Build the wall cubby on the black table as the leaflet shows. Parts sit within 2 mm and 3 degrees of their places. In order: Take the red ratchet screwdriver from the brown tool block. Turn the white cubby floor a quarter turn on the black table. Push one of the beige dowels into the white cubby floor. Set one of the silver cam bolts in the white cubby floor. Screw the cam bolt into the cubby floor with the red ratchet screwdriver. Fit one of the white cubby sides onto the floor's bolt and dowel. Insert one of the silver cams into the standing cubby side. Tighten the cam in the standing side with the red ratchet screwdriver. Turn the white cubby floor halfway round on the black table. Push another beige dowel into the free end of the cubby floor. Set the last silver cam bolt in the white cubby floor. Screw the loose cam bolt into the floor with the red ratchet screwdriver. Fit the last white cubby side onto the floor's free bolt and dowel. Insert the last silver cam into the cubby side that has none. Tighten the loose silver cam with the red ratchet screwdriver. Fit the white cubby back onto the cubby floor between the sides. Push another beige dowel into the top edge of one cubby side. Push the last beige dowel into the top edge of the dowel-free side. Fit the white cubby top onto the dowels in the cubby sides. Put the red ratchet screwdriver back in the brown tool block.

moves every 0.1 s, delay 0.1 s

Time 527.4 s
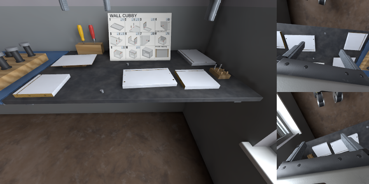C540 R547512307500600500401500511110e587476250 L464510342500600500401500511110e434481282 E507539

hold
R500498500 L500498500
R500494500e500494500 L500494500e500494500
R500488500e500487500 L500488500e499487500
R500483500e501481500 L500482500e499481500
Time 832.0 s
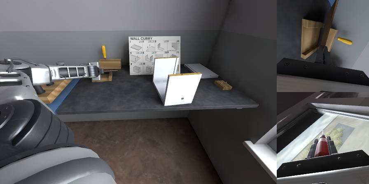C536 R626572189548430447512565425027e546612170 L430588431487542590494409541002e409543318 E546535

L500468494
L500476495
L500488497
hold
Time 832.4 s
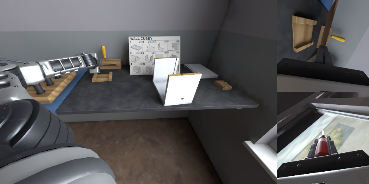C536 R626572189548430447512565425027e546612170 L430576428487543589493410542002e406544315 E546535

hold
L496493485505504501500e487501484
L491484469511507501500
L484471460517511502500
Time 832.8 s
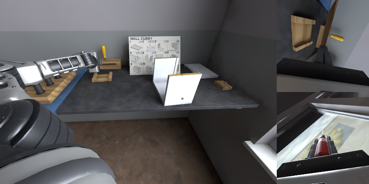C536 R626572189548430447512565425027e546612170 L430574426489540591495409540002e403544312 E546535

L482462463519512502500
L482458475513507501500
L485457489504501500500
L492460496494494499500
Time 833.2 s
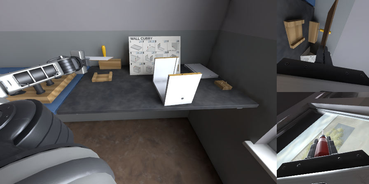C536 R626572189548430447512565425027e546612170 L423560412500519598501402519002e393546292 E546535

L498466496487490498500
L505473492484490498500
L507480489485492499500e506489513
L506489491491496499500e504498509
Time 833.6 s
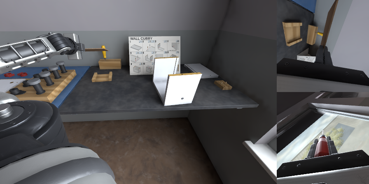C536 R626572189548430447512565425027e546612170 L421545409490535593496406535002e394534294 E546535

L502496497
hold
hold
R500499500 L499499500
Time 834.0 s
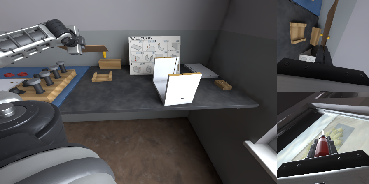C536 R626572189548430447512565425027e546612170 L423543407487543590494410542002e395533296 E546535

R500495500e500495500 L499495500e500496500
R500488500e500488500 L500488500e500488500
R500481500e500481500 L500480500e500481501
R500476500e500478500 L500475500e500478501
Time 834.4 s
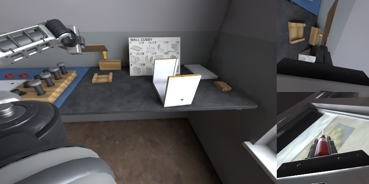C536 R626572189548430447512565425027e546613170 L423542407487542590494409542002e395534296 E546535

R500472500e500478500 L500472500e501477501
R500476499e500479500 L500476500e500478501
R500479499e500479500 L500478500e500479500
R500480500e500479500 L500480500e500479500
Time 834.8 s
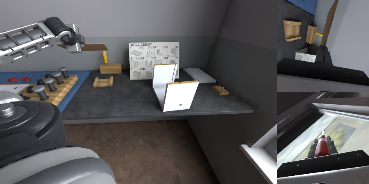C536 R626570189548430447512565425027e546613170 L423541407487542590494409542002e395534296 E546535

R500479500e500479500 L500479500e500479500
R500480500e500479500 L500480499e500479500
R500483500e500479500 L500483499e500480499
R500491500e500484500 L500490500e500485499
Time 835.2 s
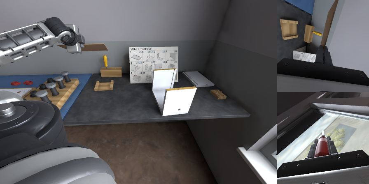C536 R626571189548430447512565425027e546613170 L423541407487542590494409542002e395534296 E546535

hold
L500500500
R500499500
hold
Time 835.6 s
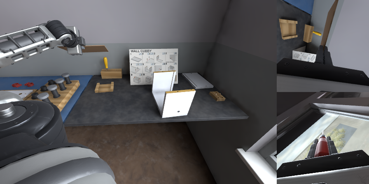C536 R626573189548430447512565425027e546612170 L423543407487542590494409542002e395533296 E546535

hold
B504500502
B515500508
B529500516
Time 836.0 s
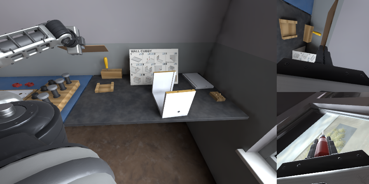C536 R627572189548430447512565425027e546612170 L423543407487542590494409542002e395533296 E546535

B543501523
R501500502 L500500501 B553502528
B559502532
B561502533
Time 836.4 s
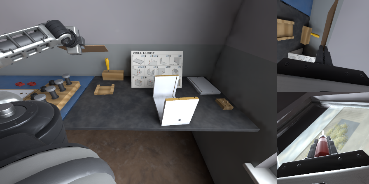C536 R626572189548430447512565425027e543612167 L423543407487542590494409542002e393533295 E546535

B560501532
B554501530
B545501525
L499499499501499500500 B532501518
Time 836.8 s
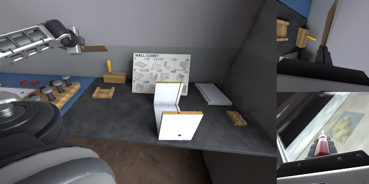C536 R626572189548430447511565425027e544612168 L422543407487542590494409542002e393533294 E546535

R499499498 L500499500 B518501510
hold
hold
hold
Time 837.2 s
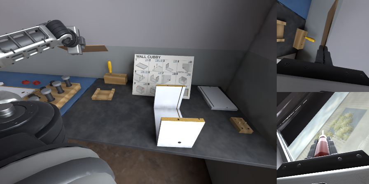C536 R626572189548430447512565425027e546612170 L423543407486542590493409541002e395533296 E546535

hold
hold
hold
hold
Le500509502
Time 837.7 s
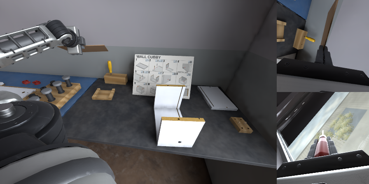C536 R626572189548430447512565425027e546612170 L423543407486542590493409541002e395533296 E546535

Le500516503
Le501518505
Re500500500 Le502518505
Le503519505
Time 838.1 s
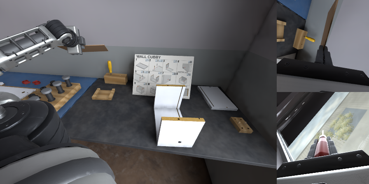C536 R626572189548430447512565425027e546612170 L423542407487542590493409541002e395538297 E546535

L500500500e503517505
Le503517504
Le504518505
Le505517506
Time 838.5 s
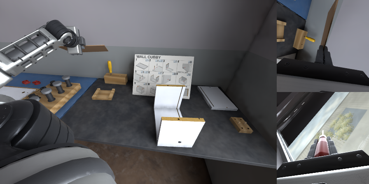C536 R626572189548430447512565425027e546612170 L423543407487542590494409541002e396546299 E546535

Le505517505
Le506516506
Le506516505
Le507516506
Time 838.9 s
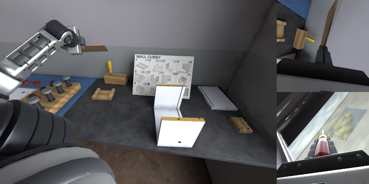C536 R626572189548430447512565425027e546612170 L423543407487542590493409541002e399553302 E546535

Le508514507
Le508515506
Le509515506
hold
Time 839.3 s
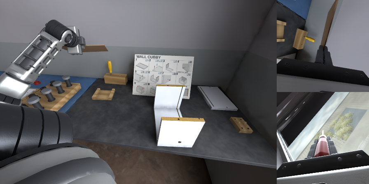C536 R626572189548430447512565425027e546612170 L423543407487542590494409541002e402559305 E546535

hold
hold
L515509496495497498500
L532519492489495496500
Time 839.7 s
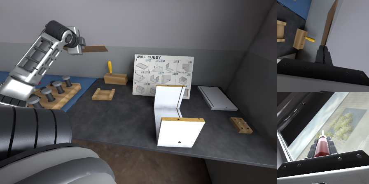C536 R626572189548430447512565425027e546612170 L423543407486542590494409541002e403562306 E546535

L549523486485492495500e509476523
L557522480482489494500e516468531
L561517475481487494500
L562511472482487494500
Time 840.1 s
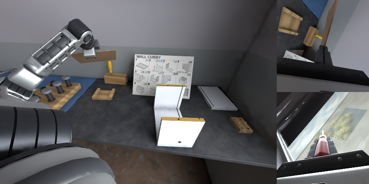C536 R626572189548430447512565425027e546612170 L441552402480561577481420558002e407552314 E546535

L561506469483486494500
L561502468484485493500
L561498467485484493500
L561494466487483493500
